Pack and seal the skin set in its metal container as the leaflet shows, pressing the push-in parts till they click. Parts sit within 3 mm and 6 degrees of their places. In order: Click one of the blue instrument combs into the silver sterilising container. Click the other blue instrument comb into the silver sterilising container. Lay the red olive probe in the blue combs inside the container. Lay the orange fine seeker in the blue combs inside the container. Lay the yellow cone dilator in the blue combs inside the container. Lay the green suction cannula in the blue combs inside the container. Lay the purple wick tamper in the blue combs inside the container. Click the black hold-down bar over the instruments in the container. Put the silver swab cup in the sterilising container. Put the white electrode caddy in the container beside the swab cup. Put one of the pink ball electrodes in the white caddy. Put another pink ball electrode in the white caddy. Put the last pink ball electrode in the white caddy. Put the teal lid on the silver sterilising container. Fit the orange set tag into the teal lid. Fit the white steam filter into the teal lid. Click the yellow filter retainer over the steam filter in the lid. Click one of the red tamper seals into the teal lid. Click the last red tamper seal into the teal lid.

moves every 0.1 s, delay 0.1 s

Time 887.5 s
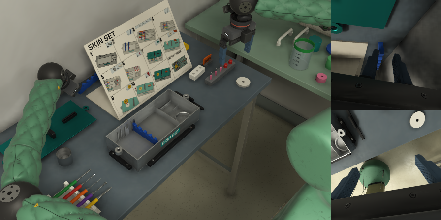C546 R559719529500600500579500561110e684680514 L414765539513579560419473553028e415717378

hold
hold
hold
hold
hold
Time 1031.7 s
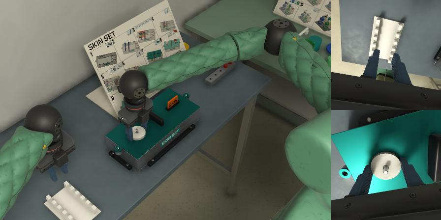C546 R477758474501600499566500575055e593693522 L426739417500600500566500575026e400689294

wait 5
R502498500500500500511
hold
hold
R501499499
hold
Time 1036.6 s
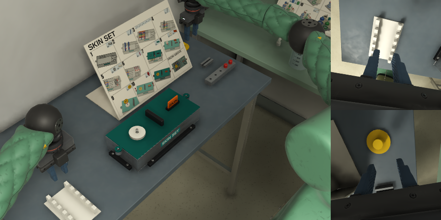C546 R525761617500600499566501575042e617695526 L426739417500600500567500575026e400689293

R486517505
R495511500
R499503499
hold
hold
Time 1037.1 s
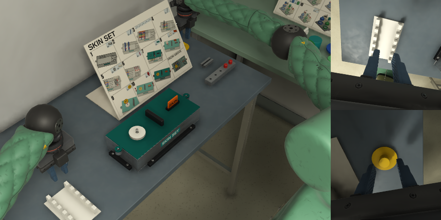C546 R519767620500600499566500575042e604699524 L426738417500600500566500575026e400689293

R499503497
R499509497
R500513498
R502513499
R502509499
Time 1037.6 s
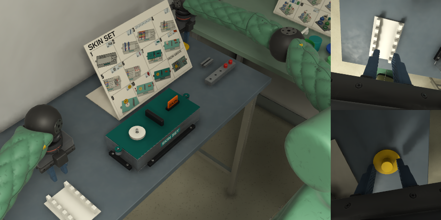C546 R518772619500600500566500575042e602701524 L426739417500600500566500575026e400689293

R502504498
R502501498
hold
R502499499500500500460
R502498499500500500460
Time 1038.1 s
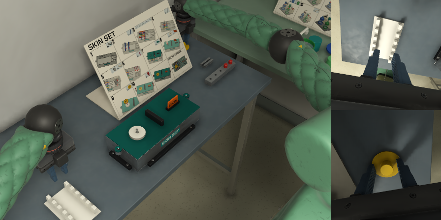C546 R519774619500600500566500575042e602703523 L426739417500600500566500575026e400689293

R502498499500500500460
R502498499501500500469
hold
hold
R501499498
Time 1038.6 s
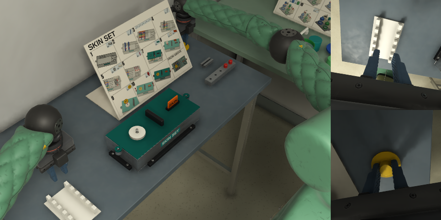C546 R519774619500600500566499575023e603703523 L426739417500600500566500575026e400689293

hold
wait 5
R503487499
R506475498
R517466490
R529466480e540485506
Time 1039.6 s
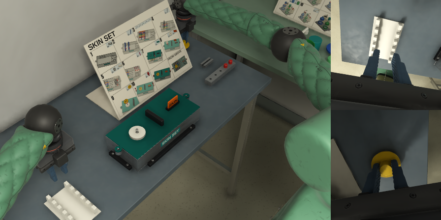C546 R519770619501600501566499575023e605701524 L426739417500600500566500575026e400689293

R538470471499500501500e554486505
R539474462e557489502
R534479455e552494499
R525478449e545495497
R511482443e533497496
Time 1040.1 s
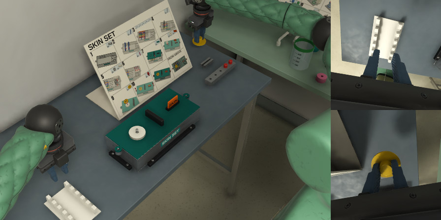C546 R537755602500600501566499575023e640692526 L426738417500600500566500575026e400689293

R499484439e520497497
R486487439e505496499
R477490439e494499501
R470493442e483501503
R467494442e476500504
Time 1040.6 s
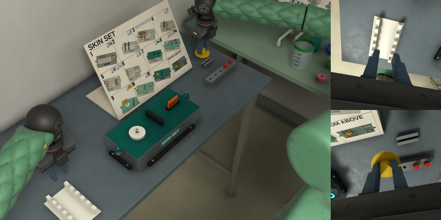C546 R535748571500600501566499575023e653689524 L426738417500600500566500575026e400689293

R468495445e473499504
R467494444e470500504
R467493443e468501504
R468494444e466500503 Le499501506
R468495445e465498502
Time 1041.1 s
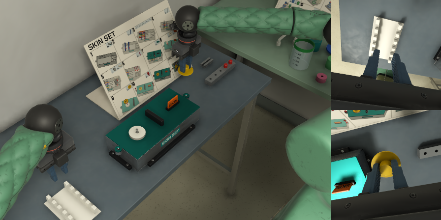C546 R517745541500600500566500575023e643688526 L426738417500600500566500575026e400688293

R468496444 Le498506506
R466492444e458499501
R468493445e457504500
R469497445e454505498
R469493446e452498496
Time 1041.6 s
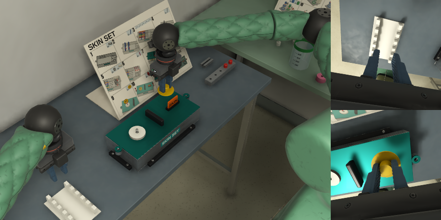C546 R498743510500600500566500575023e624686526 L426739417500600500566500575026e400690293

R468495444
R469496446
R472502452
R476510457e460507492
R486517473
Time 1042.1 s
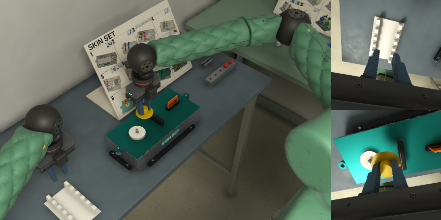C546 R481742482500600500566500575023e601685523 L426739417500600500566500575026e400690294

R494518487
R499511496
R501503499
hold
hold
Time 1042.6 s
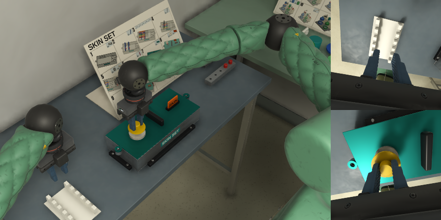C546 R477749474500600500566500575023e594688522 L426739417500600500567500575026e400689294

R501501500
R501505501
R502507501499500499500
R502507501
R501506500500500500500
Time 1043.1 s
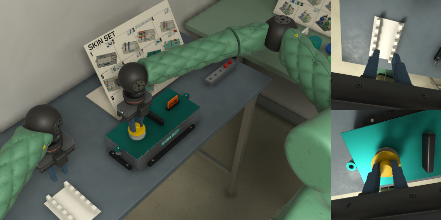C546 R476752474501600499566500575023e593690522 L426739417500600500566500575026e400689294

R501507499
R502505499
R502505500
R501505500
R501508500
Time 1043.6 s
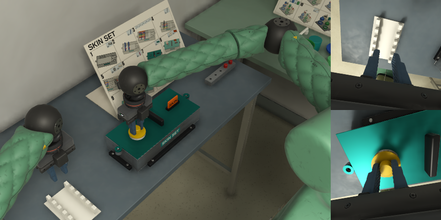C546 R477755474501600499566500575023e593691522 L426739417500600500566500575026e400689294

R501510500
R501513500
hold
hold
R501506499
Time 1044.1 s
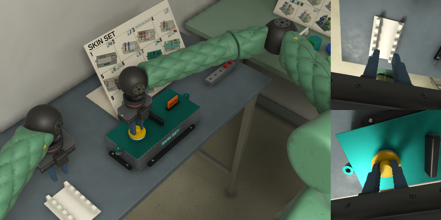C546 R477755474501600499566500575023e593692522 L426739417500600500566500575026e400689294

R501501499500500500511e497501500
R501500499e497501499
Re496503499
hold
R502499499
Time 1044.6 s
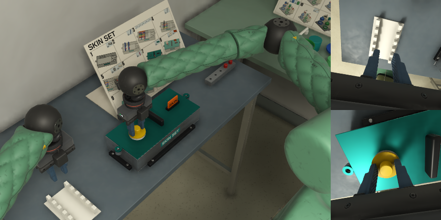C546 R476755474501600499566500575033e593692522 L426739417500600500566500575026e400690294

hold
hold
R502488500
R503477502
R510469510
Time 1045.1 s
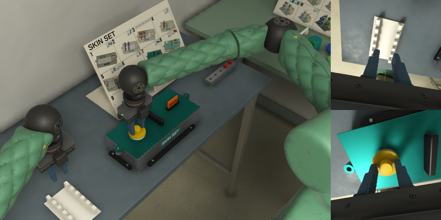C546 R477752474501600499566500575034e593691522 L426739417500600500566500575026e400690294

R519469521500500500489e519485504
R530478533
R537488543
R541497547
R542501549e545504505
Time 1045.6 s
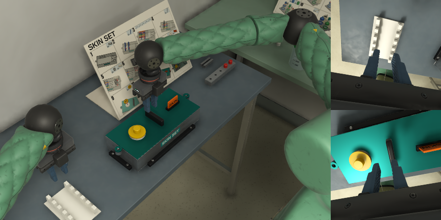C546 R490742491501600499566500575023e609685525 L426738417500600500566500575026e400690294

R542503549e544502503
R542503549e543504501
R542503548e543507500 Le499501504
R542502549e540506498
R542502549e536505497 Le498498506
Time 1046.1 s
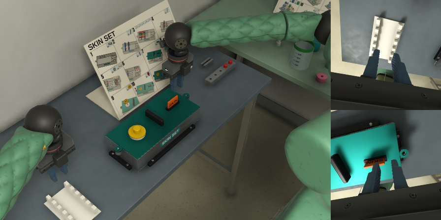C546 R512743517501600499566500575023e636687526 L426738417500600500566500575026e400690293

R543504549e536507496
R541501548501500501500e531503495 Le498497505
R543505549e529508495
R541501548e524505495
R543504549e522506495
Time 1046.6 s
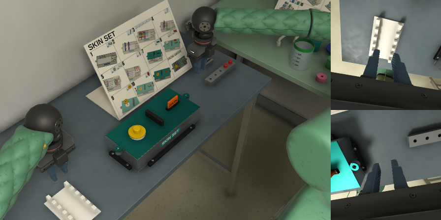C546 R534746544500600499566500575023e658688524 L426738417500600500566500575026e400689293

R542504549e519505495
R540504547e514504496
R536509541e510506497
R532513537e507508498
R523519527e501509500
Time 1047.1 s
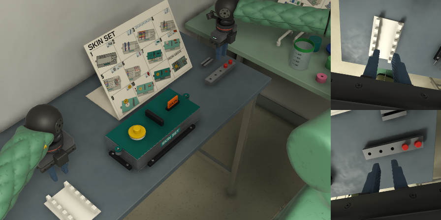C546 R555750570500600499566501575023e672690520 L426738417500600500566500575026e400690293

R516525518e497510501
R508524509e494509502
R503520503
R501510499
hold
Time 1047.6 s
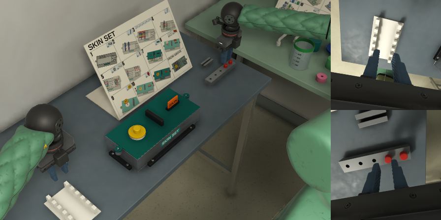C546 R561762577500600499566500575023e674694519 L426739417500600500566500575026e400690293

hold
R500498499
hold
hold
R499499499
R499498498
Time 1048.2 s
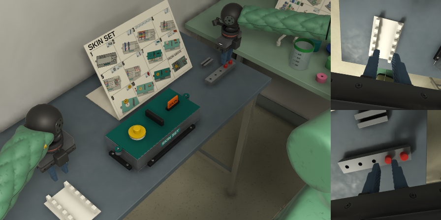C546 R561763577500600500566500575023e674694519 L426738417500600500566500575026e400690293

hold
hold
hold
R501502500
R502505502
R503507502
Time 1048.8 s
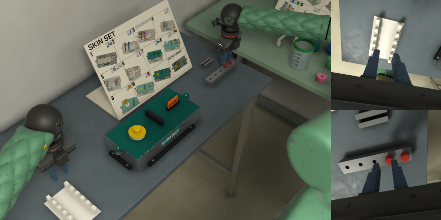C546 R561763577500600500566500575023e674695519 L426738417500600500566500575026e400690293

R503508502
R503509501
R501508500
R500506499
R500503499
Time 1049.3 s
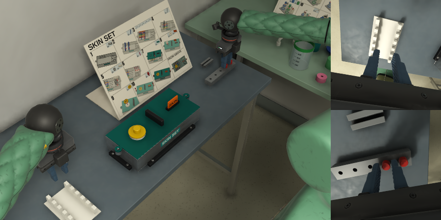C546 R562769578500600500566500575023e674697519 L426738417500600500566500575026e400690293

hold
R501499499
R500499499500500500477
hold
hold
R501498499
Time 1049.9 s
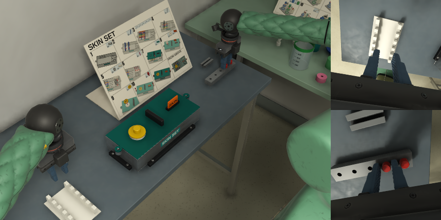C546 R562770578500600500566500575023e673697519 L426738417500600500566500575026e400690293

hold
hold
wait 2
R500488499
R499478498
R496469492e493489503
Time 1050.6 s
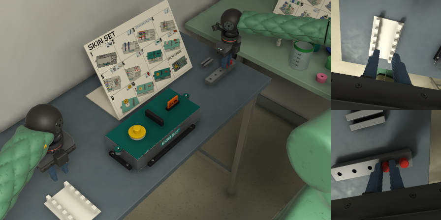C546 R562768578500600500566500575014e674697519 L426739417500600500566500575026e400690293

R490465484
R481467474
R473472465
R468479458
R466483453e477494507
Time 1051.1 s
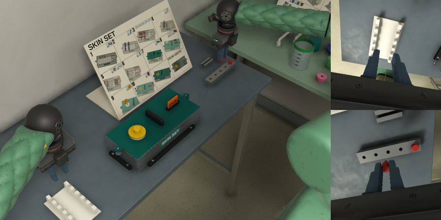C546 R554752568500600500566500575014e672691520 L426738417500600500566500575026e400690293

R465486453e473495508
R464486452e470495508
R464487452e468496508
R467488453e469497507
R467490455
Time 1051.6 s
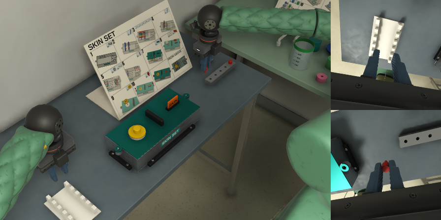C546 R535745543500600500566500575014e661688523 L426739417500600500566500575026e400690293

R471498460
R476506467
R482514474
R491518486
R498517495e491507502
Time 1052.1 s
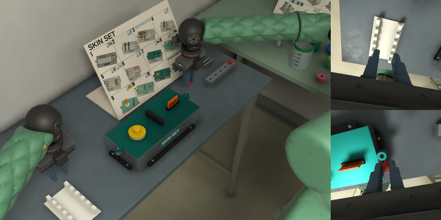C546 R520746523500600500566500575014e647689525 L426739417500600500566500575026e400690293

R501511498 Le499499506
hold
hold
hold
hold
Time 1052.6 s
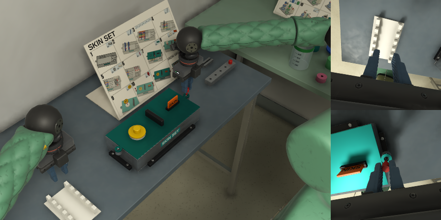C546 R519751522500600500566500575014e646691526 L426739417500600500566500575026e400689293

hold
R502499501
R503499501
hold
hold
hold
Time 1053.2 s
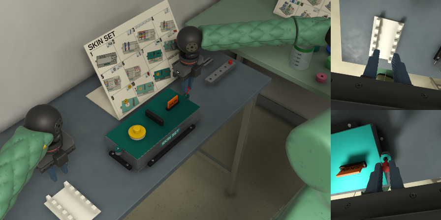C546 R520751522500600500566500575014e646691526 L426739417500600500566500575026e400689293

R501501500
R501504501e494502501
R501507501e494503501
R501508500e494505502
R501509499e494507501
R501508500e494505501
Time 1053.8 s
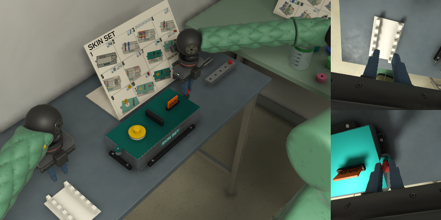C546 R519755522500600500566500575014e646691526 L426739417500600500566500575026e400689293

R502510500e495505501
R502507500e495507501 Le498502506
R502507500e495506501
R502509500e494506501 Le499498506
hold
